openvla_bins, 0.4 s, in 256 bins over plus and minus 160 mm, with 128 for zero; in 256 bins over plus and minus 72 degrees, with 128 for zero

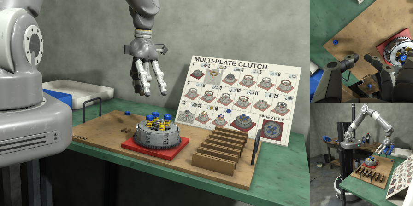R -53 -53 1005, -7 97 24, 45 25 -86, 13, tips 0 -19 176, 30 124 157, 0 17 178, -30 124 157. Camera 360, 7 -96 -25

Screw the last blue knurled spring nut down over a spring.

98 146 205 134 54 109 23 128 128 128 128 128 128 128 128 128 128 128 128
